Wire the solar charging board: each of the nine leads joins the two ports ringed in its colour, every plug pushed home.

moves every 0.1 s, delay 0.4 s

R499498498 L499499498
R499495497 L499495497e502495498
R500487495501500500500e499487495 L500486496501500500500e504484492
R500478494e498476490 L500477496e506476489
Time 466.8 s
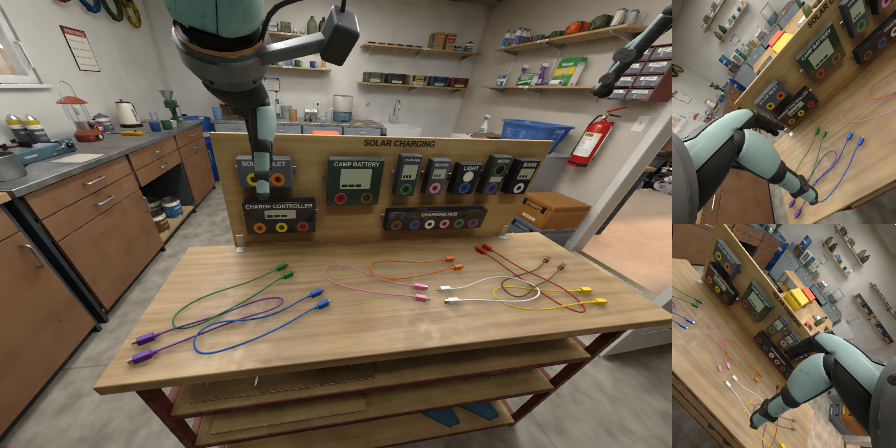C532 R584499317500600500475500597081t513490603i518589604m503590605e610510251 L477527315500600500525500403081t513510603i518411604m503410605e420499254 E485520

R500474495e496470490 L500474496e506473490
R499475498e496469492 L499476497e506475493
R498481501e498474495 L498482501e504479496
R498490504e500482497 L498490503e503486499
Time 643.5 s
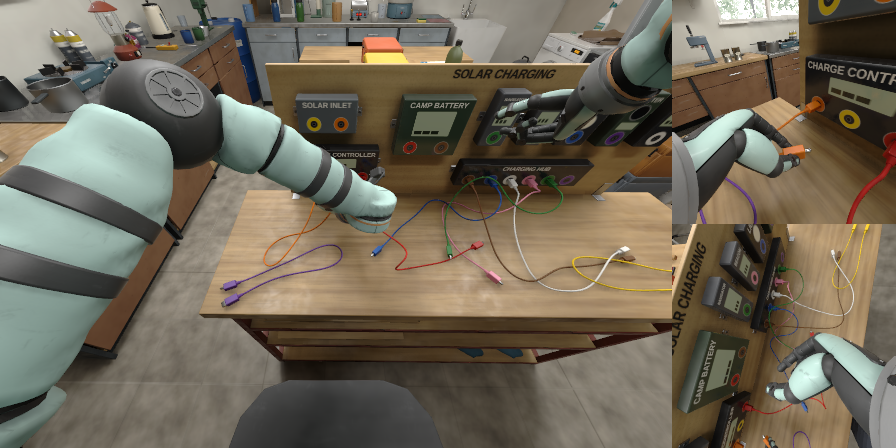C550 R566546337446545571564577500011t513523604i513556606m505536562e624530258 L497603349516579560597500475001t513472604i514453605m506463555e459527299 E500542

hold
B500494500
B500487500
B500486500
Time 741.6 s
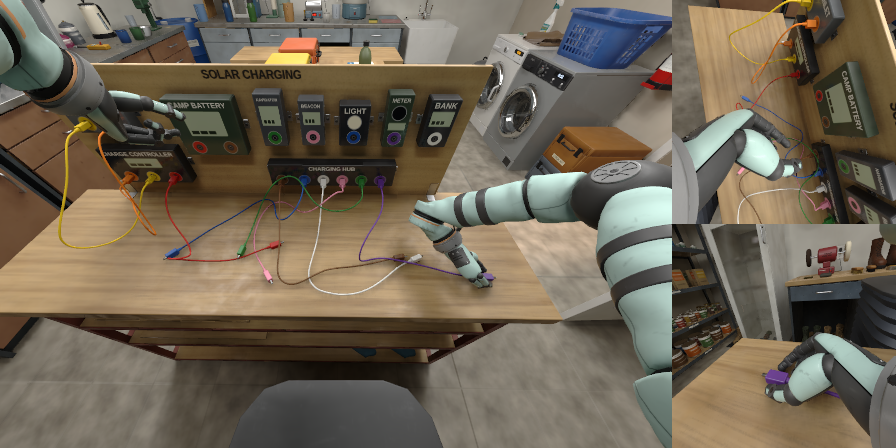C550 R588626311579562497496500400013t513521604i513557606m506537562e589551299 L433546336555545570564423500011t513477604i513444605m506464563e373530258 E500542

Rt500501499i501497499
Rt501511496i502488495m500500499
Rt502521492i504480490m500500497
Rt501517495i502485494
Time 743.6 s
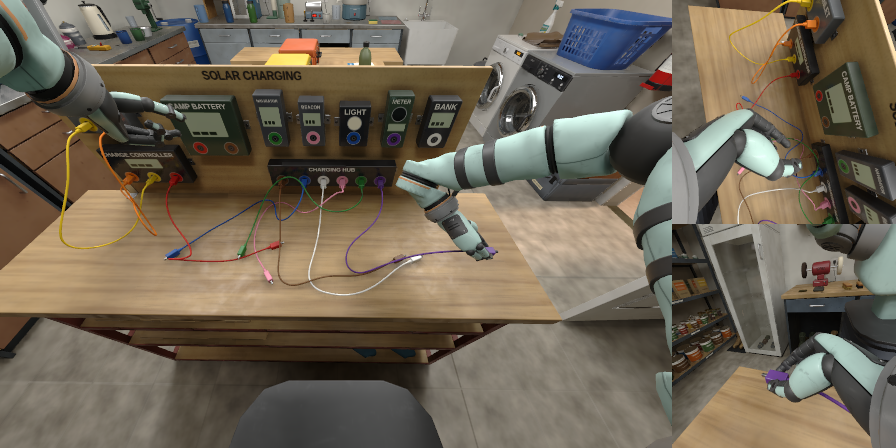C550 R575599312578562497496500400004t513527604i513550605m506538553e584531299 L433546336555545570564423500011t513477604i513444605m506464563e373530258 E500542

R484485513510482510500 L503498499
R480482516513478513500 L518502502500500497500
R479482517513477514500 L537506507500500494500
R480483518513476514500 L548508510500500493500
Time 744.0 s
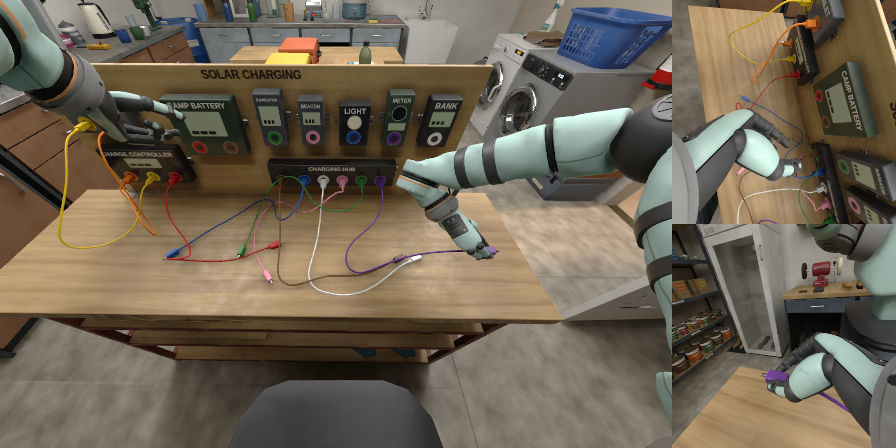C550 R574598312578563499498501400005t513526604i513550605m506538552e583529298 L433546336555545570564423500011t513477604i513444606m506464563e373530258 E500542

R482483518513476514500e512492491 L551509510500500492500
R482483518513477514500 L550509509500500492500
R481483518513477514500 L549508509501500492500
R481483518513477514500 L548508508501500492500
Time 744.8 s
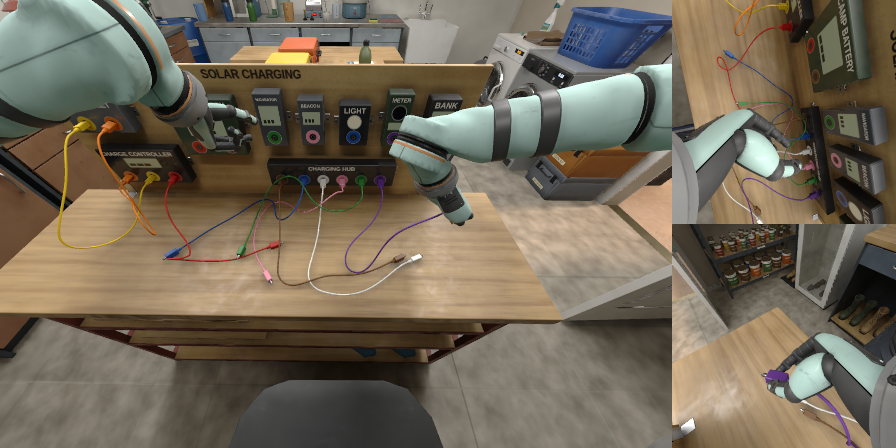C550 R556585329529573562549544425005t513527604i513550605m506538552e591520291 L462552343561536570551414500012t513478604i513443606m506464563e387535280 E500542

R482485520513477514500t503524490i504476488 L548509509501500492500
R483487521513476514500t504525489i502475487 L547509509500500492500
R485490523513477514500 L547508509500500491500
R489495532509484510500t506525489 L546508509501501491500
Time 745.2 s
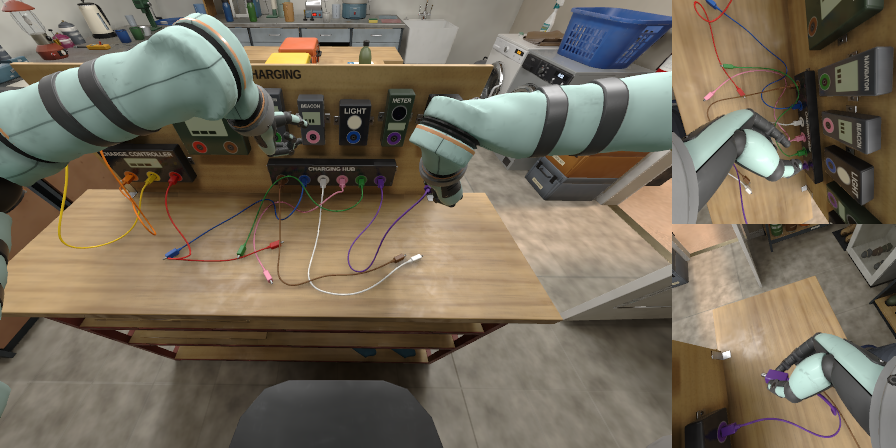C550 R545578339484559579560570460004t513527604i516549605m506538552e601522285 L486556348565528570538408500012t513478604i513443606m506464563e404541295 E500542

R493500540505493505500 L543508509501500492500
R496504536 L534507507500500493500
R498505526 L524505505500500495500
R499504515500500500500 L513502502501500497500
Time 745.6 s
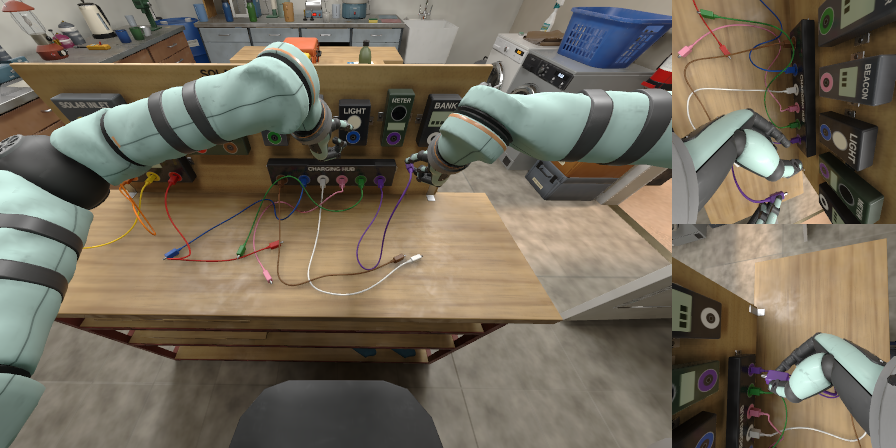C550 R537573348451540578553584491004t512527604i513549605m506538552e607527282 L505560352568520570528404501012t513478604i513443606m506464563e416545301 E500542

R500501506 L506499500
R500499501t501519493i503481492 L502498499
Rt500511497i502489496
hold
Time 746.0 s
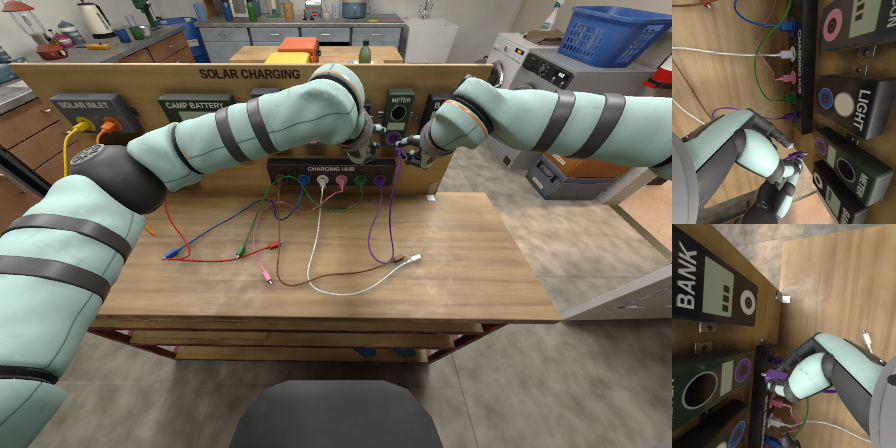C550 R534574364444534576550587497004t515527604i513549605m506538552e603533287 L522564356570513570518402501012t513478604i513443606m506464563e430550303 E500542

Ri497488495
Rt503512496
hold
Rt503513496i502489496
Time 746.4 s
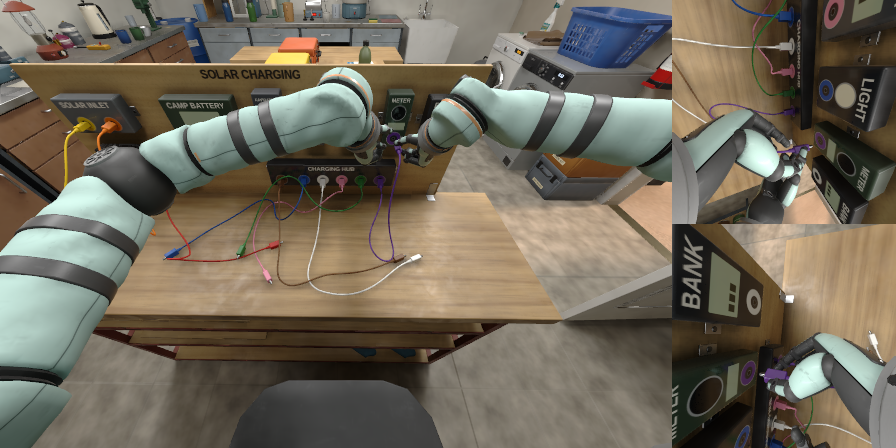C550 R534574365444534576549587498004t513527604i517550606m506538552e603533287 L523564356570512570518402500012t513478604i513443606m506464563e431550304 E500542

hold
hold
R498499499 L498499498
hold
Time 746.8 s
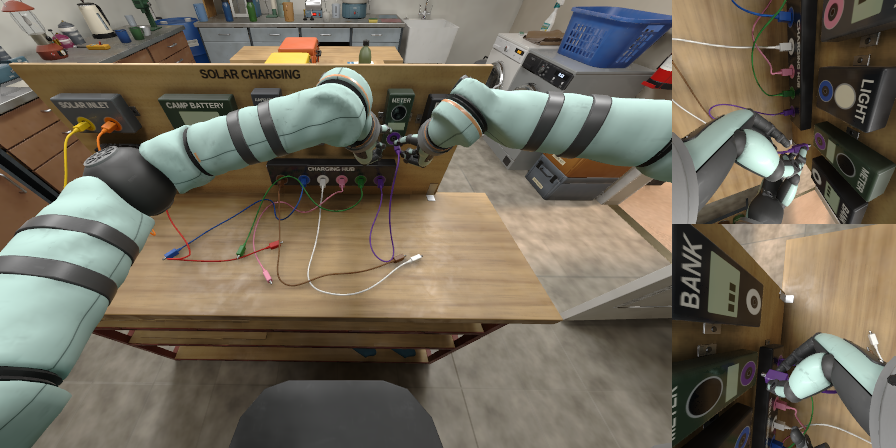C550 R534574365444534576549587498005t514526604i513550605m506538552e603533287 L523564356570512570518402500012t513478604i513443606m506464563e431550304 E500542

L498498499
L499498499
hold
R499498501501498500500 L500500501
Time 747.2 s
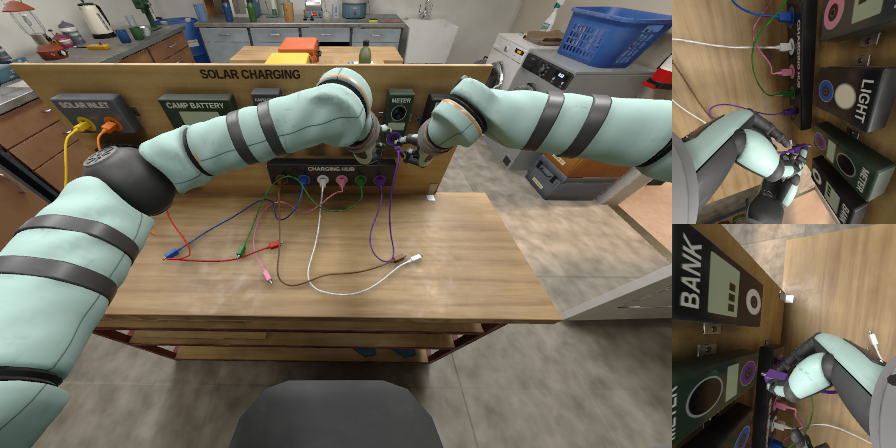C550 R534574365444534576549587497005t515526604i513550605m506538552e602533287 L523564356570512570518402500012t513478604i513443606m506464563e431550304 E500542

R499498506501494500500 L502502506
R499498508501494500500 L504504510
R499498507501497500500t501512496 L504506511
R499498505 L504507509
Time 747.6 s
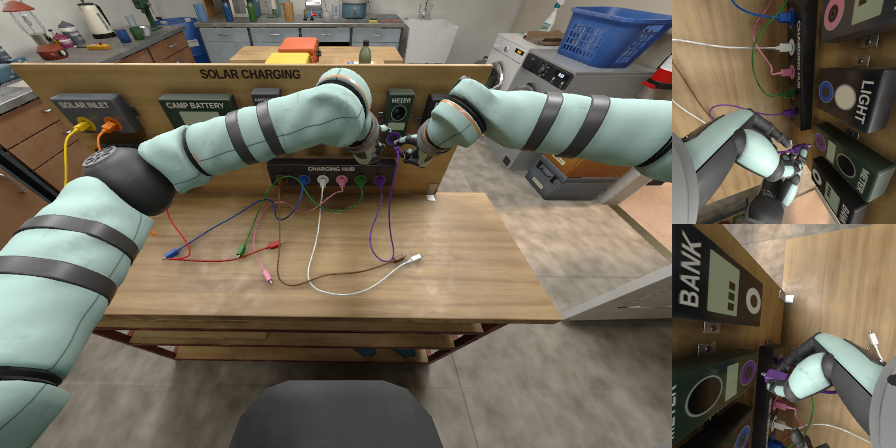C550 R534574366443534575550587499005t515526604i513550605m506538552e603533287 L523564357570512570518402500012t513478604i513443606m506464563e431550304 E500542

R499498504 L502509506
R499498504 L501512503
R499498504 L499513500
R499498504 L498510499
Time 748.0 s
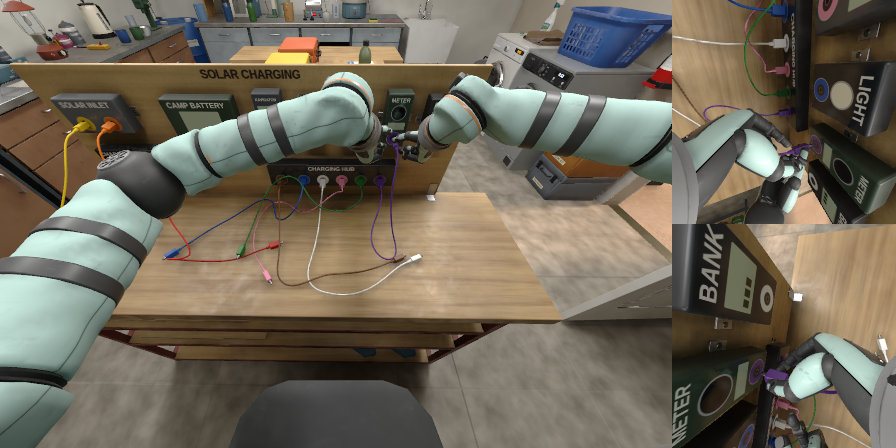C550 R534574369439533572549587502005t515527604i513550605m506538552e602534288 L525567362570513570518402500012t513478604i513443606m506464563e434552304 E500542

Rt501513496i502487495 L499504499
R499498502t502515495i503484494
Rt502518494i503481492
R498498501t503520493i503479491
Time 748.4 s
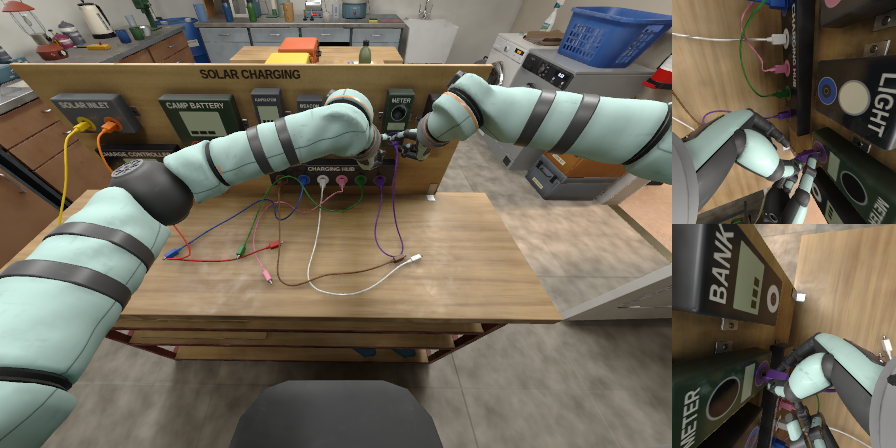C550 R534574371439533572549587502004t514527604i513550605m506538552e601535289 L525572363570513570518402500012t513478604i513443606m506464563e435555304 E500542

Rt504522491i503476489
Rt505524489i504474487
hold
hold
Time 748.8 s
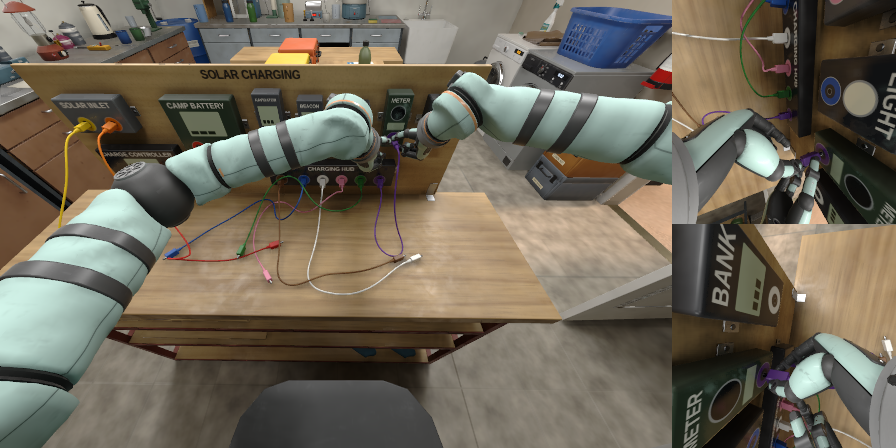C550 R534574372439533572549587502004t512528604i514550605m506538552e601535290 L525573363570512570518402500012t513478604i513443606m506464563e435556304 E500542

Rt505523490 L498499500
hold
hold
L498498499
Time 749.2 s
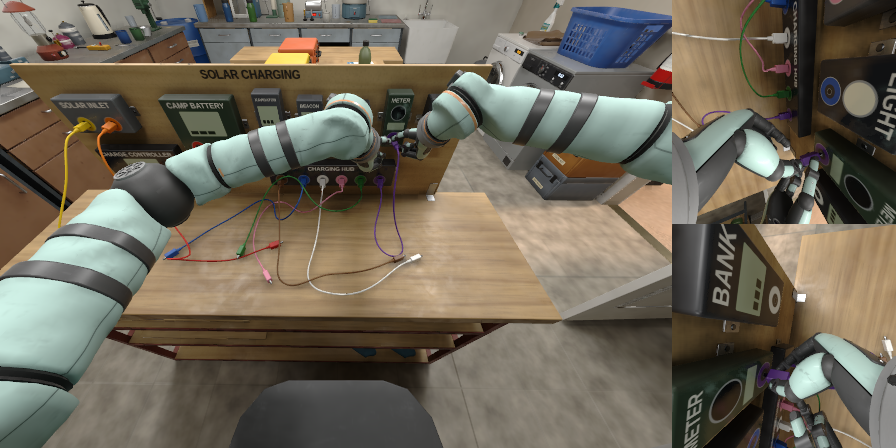C550 R534574372439533572549587502003t512529604i514551605m506538552e601535289 L525573363570512570518402500012t513478604i513443606m506464563e435556304 E500542

hold
L500499499t500498500i500503500
L506500502t500496500i500506500
L512501504t500496500
L516502505t500496500i501506500
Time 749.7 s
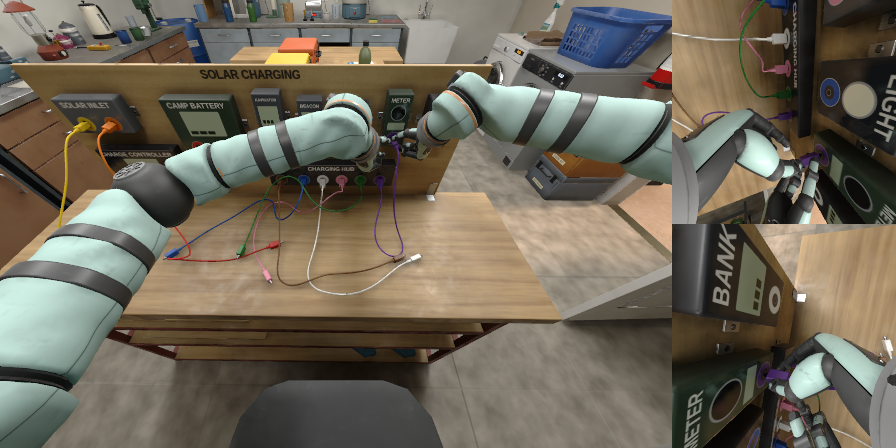C550 R534574372439533572549587502003t513528604i514550605m506538552e601535289 L525573363570512570518402500012t513478604i513443606m506464563e434556304 E500542

L515502505t500496500i501506500
L509501503i501506500
Lt500496500i501506500
Lt500496500i501506499
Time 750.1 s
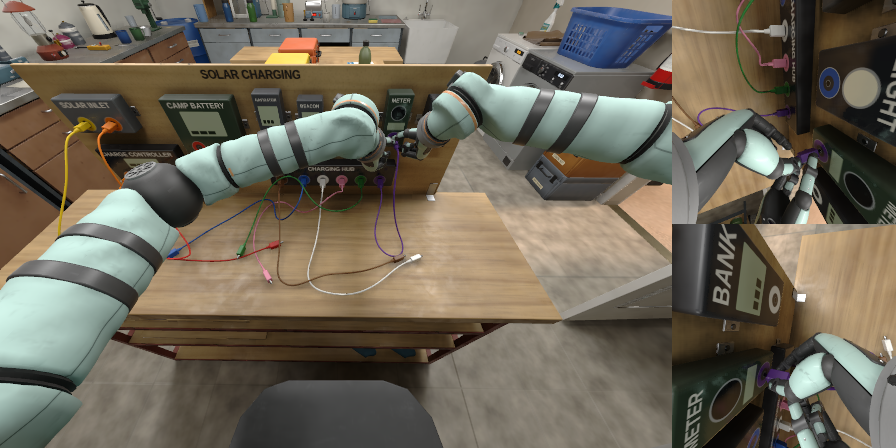C550 R534574372439533572549587502003t513528604i514550605m506538552e601535289 L530574365570513570518402500005t513474604i513449606m506464563e440556304 E500542

Lt500496500i500501499
Lt500498499i501506498
L499498500t501491497i502512496m500500498
R498498501 L498498501t501486494i503519493m500500497
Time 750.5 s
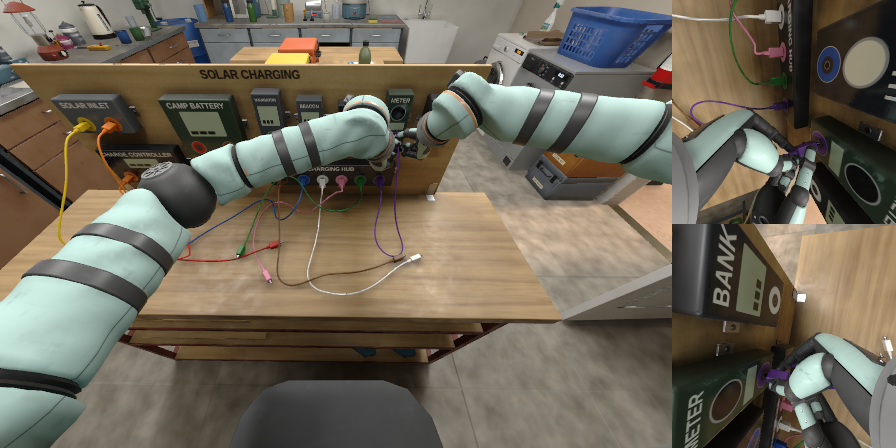C550 R534574372439533572549587502003t513528604i514550605m506538552e600535290 L533575366570513570518402500000t513471604i514453606m506464563e443556304 E500542

R497498502 L497497503t501484494i503519492
R497498502 L496497505m500500497
R498498502 L496496506m500500497
R498498503 L497497508
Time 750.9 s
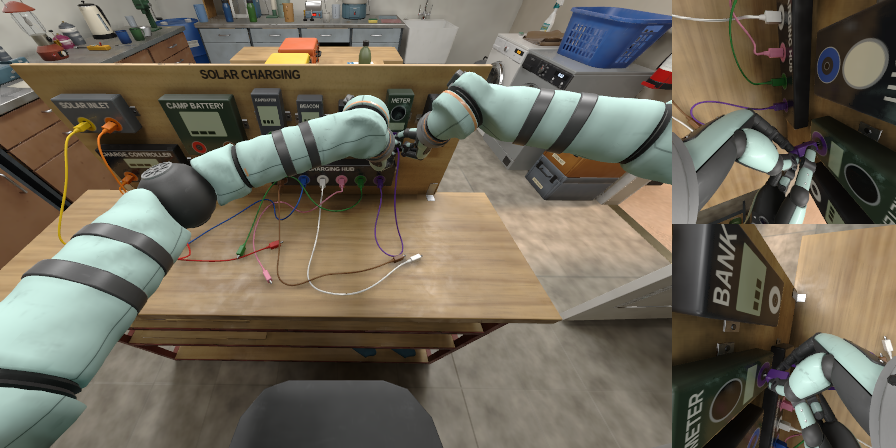C550 R534574372439533572549587502003t514528604i514550605m506538552e601535290 L533575366570513570518402500000t513470604i515455606m506464562e443556304 E500542

R498498503 L498497509m500500497
R498498503 L498497511
R498498503 L498497511
L498497510i504519492m500500498
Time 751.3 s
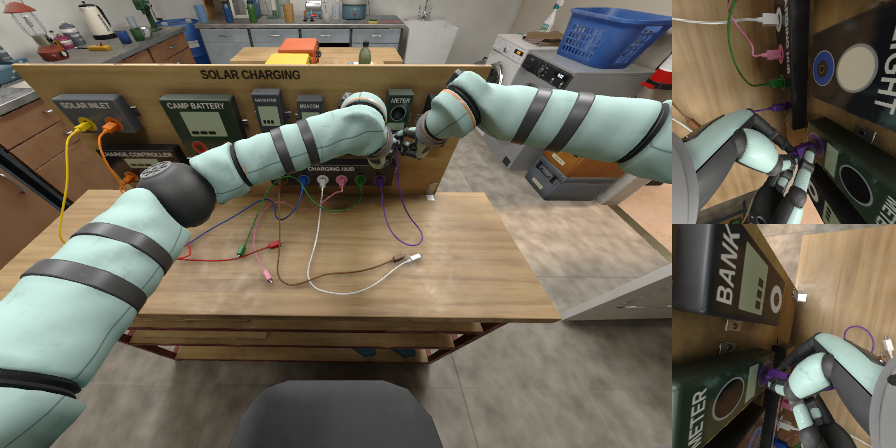C550 R533574373439533572549587502003t515528604i514550605m506538552e600535291 L532574368570513570518402500000t512470604i514456606m506463558e443556305 E500542

hold
hold
Lm500499498
Re498494500
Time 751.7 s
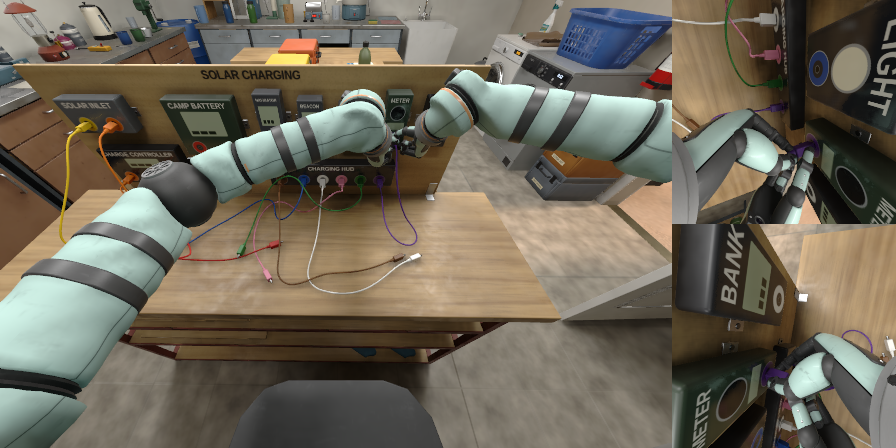C550 R533574374439533572549587502003t516529604i514551606m506538552e599535292 L532574369570513570518402500000t511469604i514455606m506463556e443556306 E500542

Re498487498
Re496481498
Re494480497
Rt501511496i502485495e496484497 L498498507t503487496i503518493m500500501
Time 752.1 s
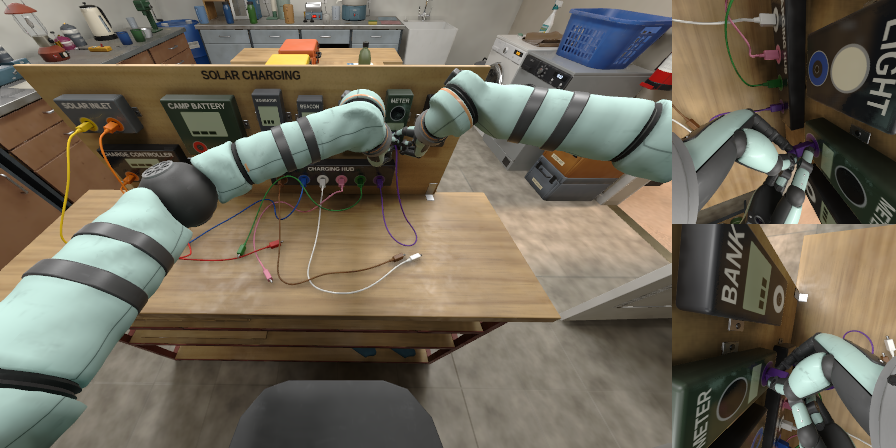C550 R533574374439533572549587502003t516529604i513551606m506538552e599534292 L532574370571513570518402500000t511468604i513454606m506463553e443556306 E500542

R499499500t500499500i500499500 L498499501t502496499i501507497m500501504
R499499499i500501500 L498499498t502505500i500495499m500499506
Rt500498500 Lt501508500i499490499m500501508
R503496495t500498500i500501500 L494496498t501509500i499489499
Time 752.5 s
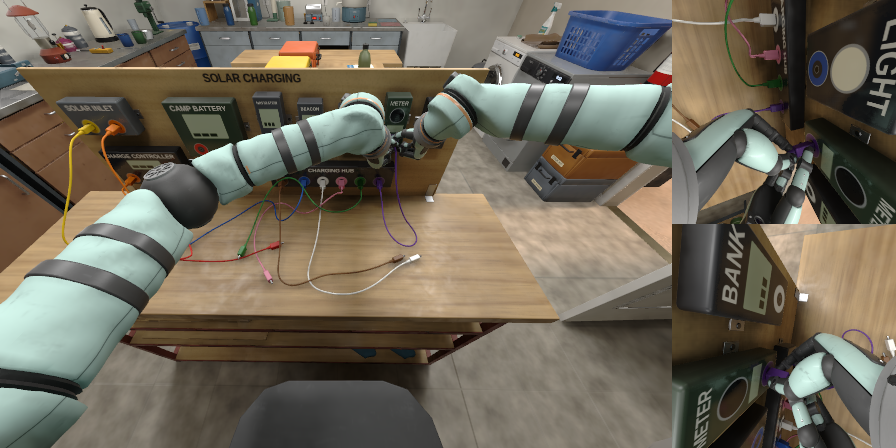C550 R533575375439533572549587502002t515530603i513552606m506538552e597529291 L532575370570513570518402500000t511468604i513454606m506462553e443557306 E500542

R511489488t500497500i500502499 L485491496t500508500i499489499
R517482479t499495500i500504499m500499504 L477486487t500504501
R520476470i500503499m500499505 L472481472t500500501i500499500
R516477465502496499500t499497501 L467479466500500501500t500499500i500502501
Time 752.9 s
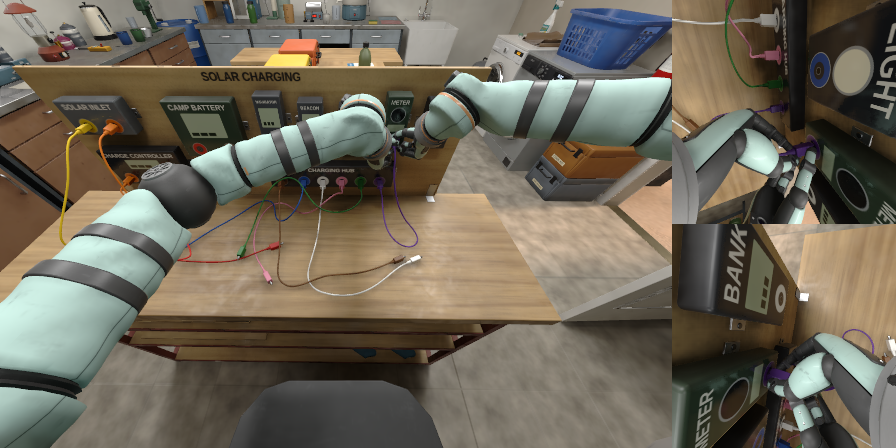C550 R534574373439533572549587502006t515527604i513554606m506538552e598526288 L531575368570513570518402500007t513475604i513448605m506463561e442556304 E500542

R507485465505491497500t499498501m499500505 L461480468500500503500
R496495471508485496500m499500505 L455482475500500506500
R487504479511479494500t499500500i500499500 L450484484499500508500
R482509484513475494500t499500500m500500502 L448486488499500509500
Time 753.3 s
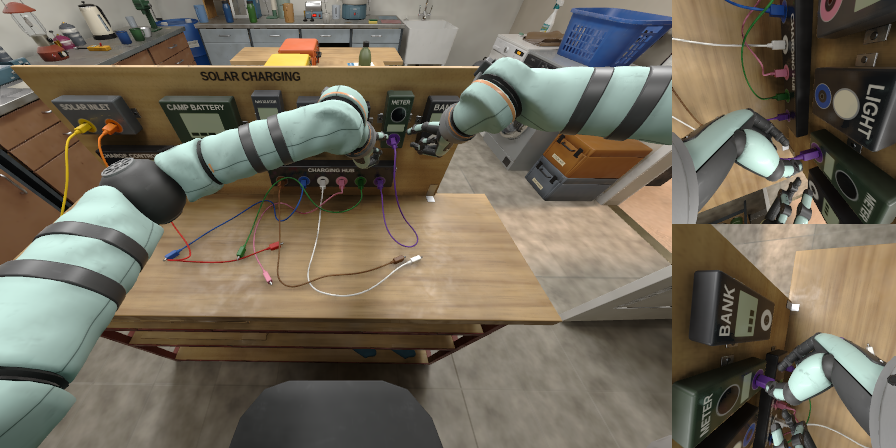C550 R541567363439532572549587503011t514523604i513557605m506537556e605523281 L521569360570512571518402500013t513478605i513442605m506464562e432554304 E500542

R480511485513474494500m500500502e505508497 L447486489500501509500
R479512484514474494500e503506499 L447485488500500509500
R478512484514475494500e501508503 L447485488499500510500
R478511484514475494500 L448485488499500510500
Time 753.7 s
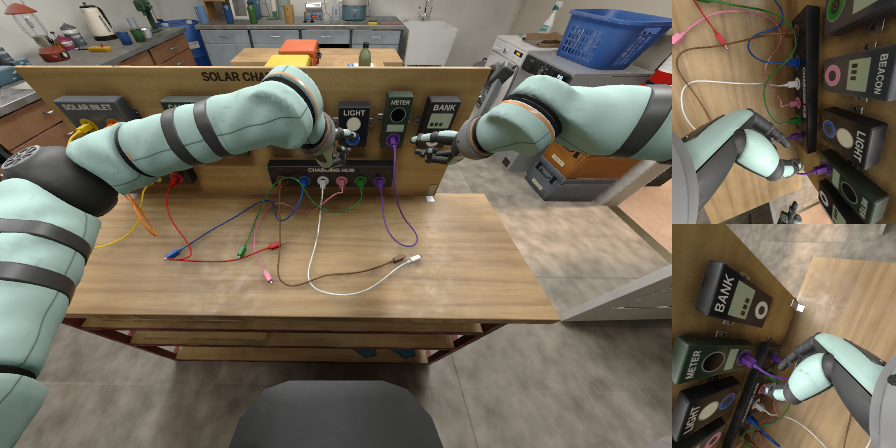C550 R538567351421527556551580533013t513522605i513557605m505536561e614525272 L499562351568520571529404500011t513477604i513444605m506464562e410546299 E500542

R477511484514475494500 L448486488500500509500
R477512485513475494500 L448486488500500509500
R477511485514475494500 L447486489500500510500
R477511485514475494500 L447486489500500510500
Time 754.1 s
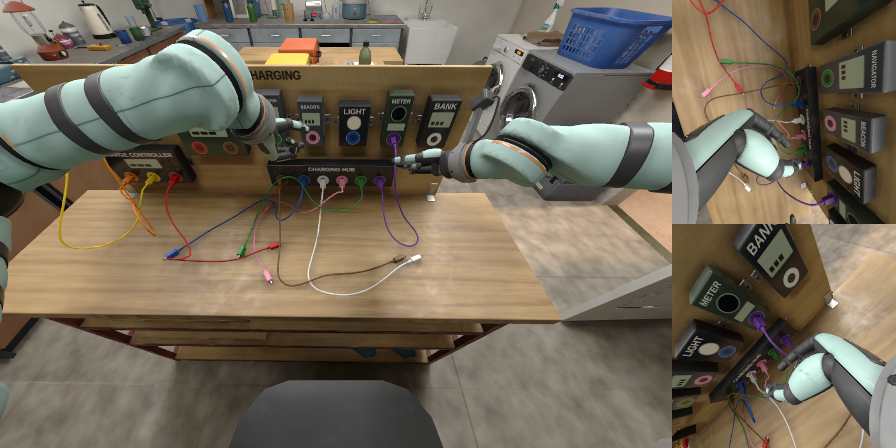C550 R529571345409526531540567562013t513521605i513557605m505536562e616526271 L479557346565528570540408500011t513477604i513444605m506464562e398540291 E500542

R477511485514475494500 L447485488500500510500
R476510485514475494500 L449486488500500509500
R476510484514475494500 L451487489500500509500
R476510484514475494500e465477520 L463490491500499507500
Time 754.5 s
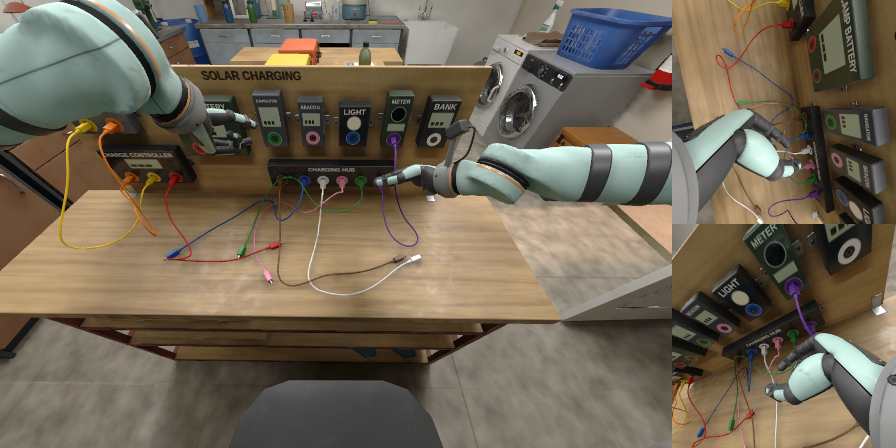C550 R518578337405532497513546588013t513521605i513557605m505536562e613529276 L453551341560538571554416499011t513477604i513444605m506464562e381534273 E500542

R476511484514475493500e465485520 L483494495
R476511484513475493500e466490519 L497498499499500501500
R476510484513474494500
R476510484514475494500
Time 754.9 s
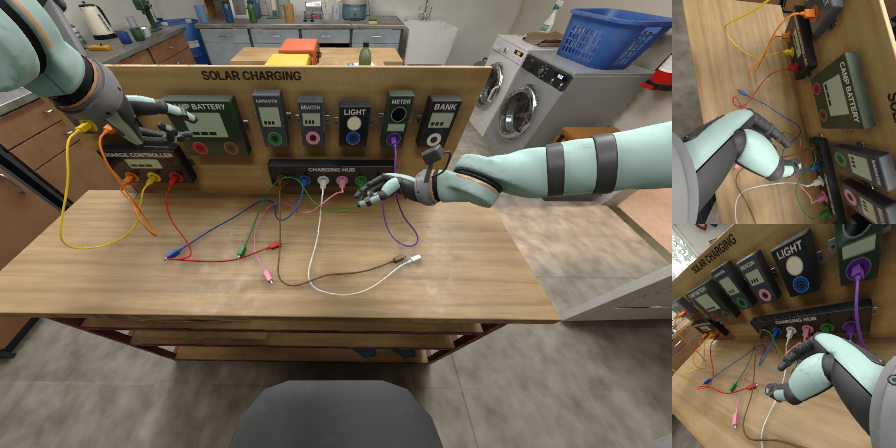C550 R509583330413542474485528595013t513521605i513557605m505536562e605523282 L435547337556544571563422499011t513477604i513444605m506464562e374531261 E500542

R476510483514475494500
R476509483513476494500
R477509484513477494500
R479508485512479495500
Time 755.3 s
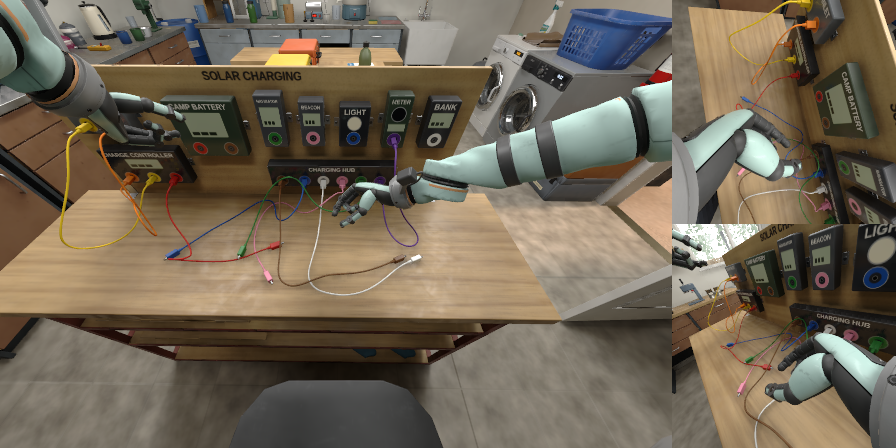C550 R498589322436560452447510584013t513521605i513557605m505536562e587517291 L432547336555546570564423500011t513477604i513444605m506464562e373530258 E500542

R482507487511481496500 L501498499
R488505490507487497500
R496501495503495499500
R500498498501499500500
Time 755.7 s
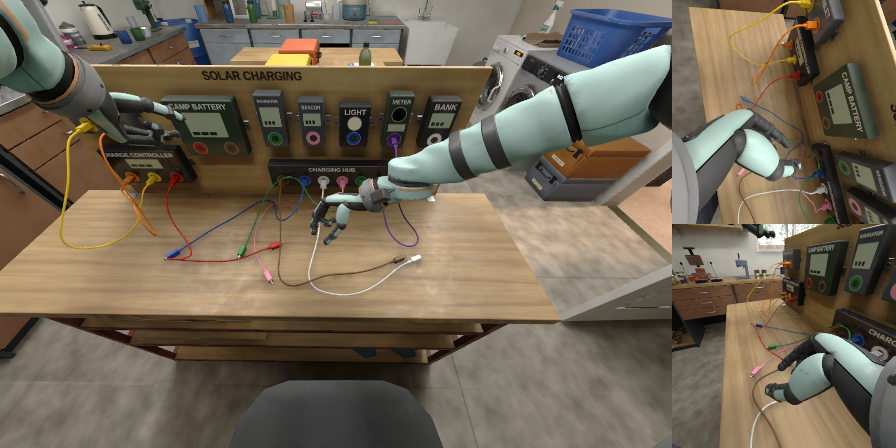C550 R489594316457573447424502565013t513521605i513557605m505536562e576515295 L432547336555546570564423500011t513477604i513444605m506464562e373530258 E500542

hold
hold
R501499499
hold
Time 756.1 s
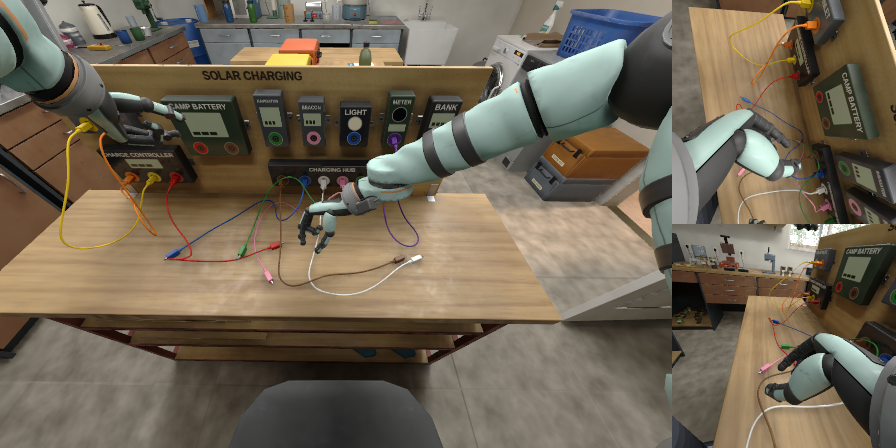C550 R485596313468579447414500552013t513521605i513557605m505536562e567515297 L432546336555546570564423500011t513477604i513444605m506464562e374530258 E500542

R502499499 L502498499
R503499499 L503498498
hold
hold
hold
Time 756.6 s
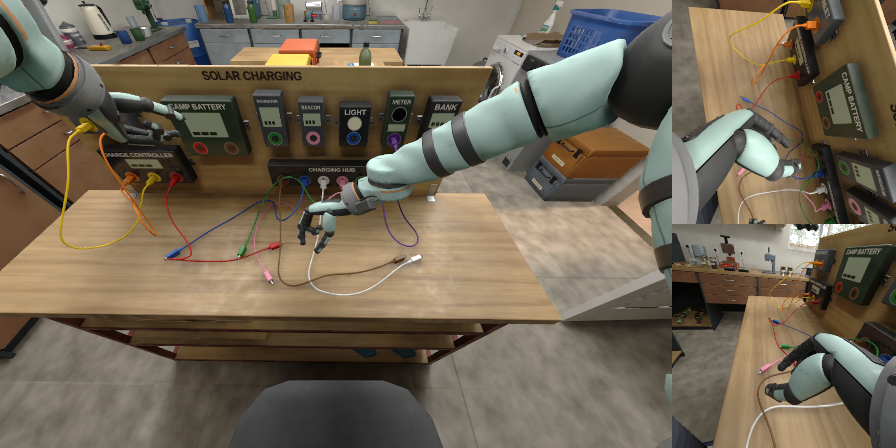C550 R485596313468579447414500552013t513521605i513557605m505536562e567515297 L432546336555546570564423500011t513477604i513444605m506464562e373530258 E500542

B500501500
B500508500
B500521500
B500536499
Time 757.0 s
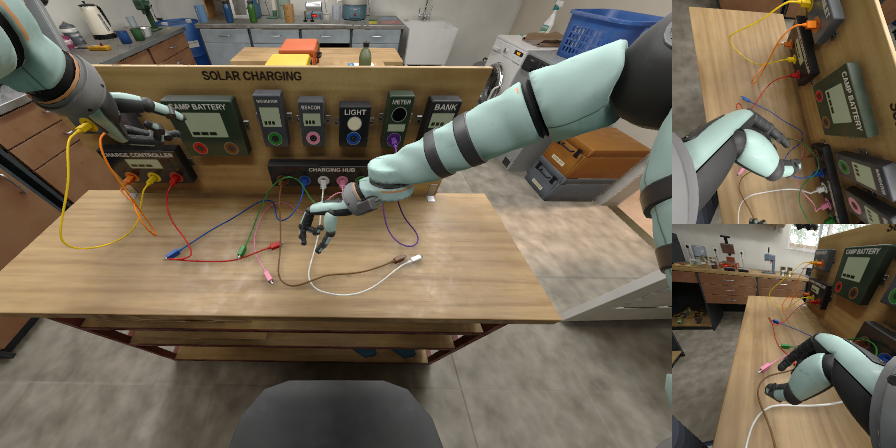C550 R486596313468579447415500552013t513521605i513557605m505536562e567515297 L433546336555546570564423500011t513477604i513444605m506464562e373530258 E500542

B500548499
L490501499 B499555500
B499556500
B500553500
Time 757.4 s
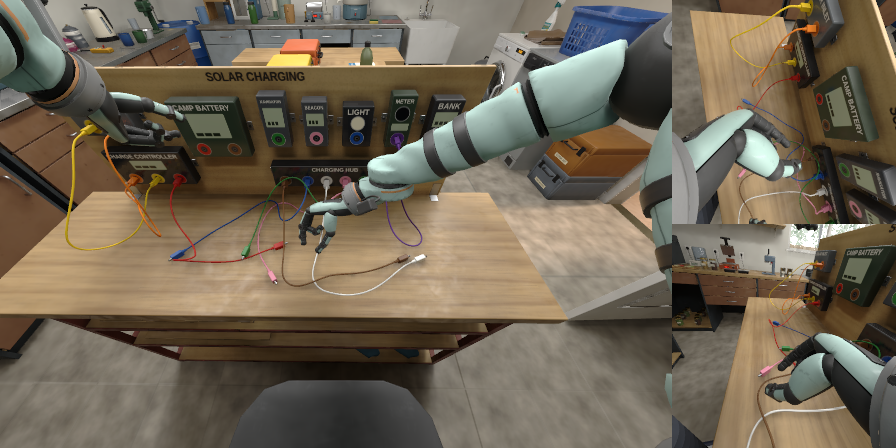C550 R484596313467578447415499552013t513521605i513557605m505536562e564515297 L432546336554546570565424500011t513477604i513444605m506464562e370530258 E500542

B500546500
B500534499
B500519499
hold
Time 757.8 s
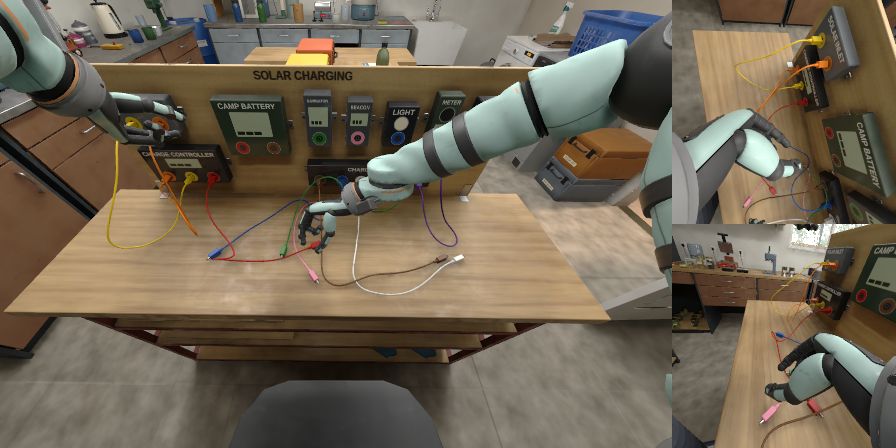C550 R486596313469579447415500552013t513521605i513557605m505536562e569515297 L433547336555545570564423500011t513477604i513444605m506464562e376530258 E500542

hold
hold
hold
hold
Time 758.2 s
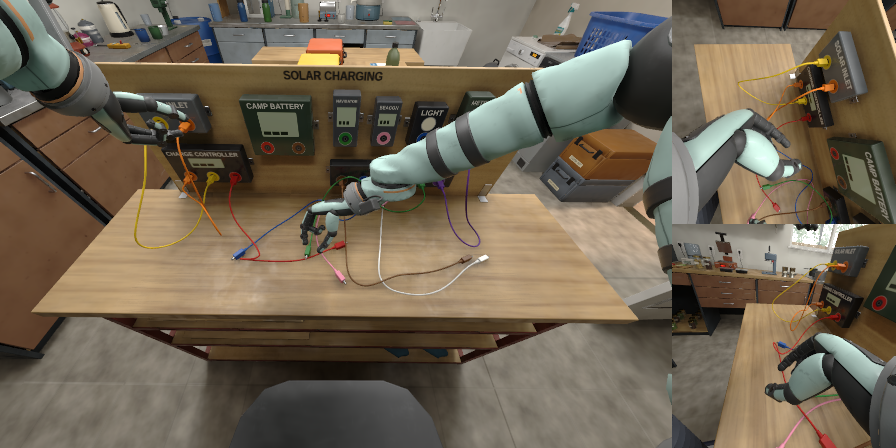C550 R487596313468579447415500552013t513521605i513557605m505536562e571515296 L434547336555545570564423500011t513477604i513444605m506464562e377530259 E500542

hold
hold
hold
hold
